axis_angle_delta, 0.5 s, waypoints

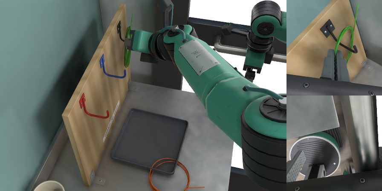R 483 -312 980, 0 1 -100, 0 -100 -1, 110. L 804 -190 1127, 77 -41 -49, -63 -56 -53, 2. Camera 530 454 1728, 23 -61 -76, -94 -33 -2

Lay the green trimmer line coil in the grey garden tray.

right position: 0.0 0.0 0.0
left position: -8.6 -1.6 0.0; rotation: 0.96 -0.26 -0.08 1.0; gripper: 0.0
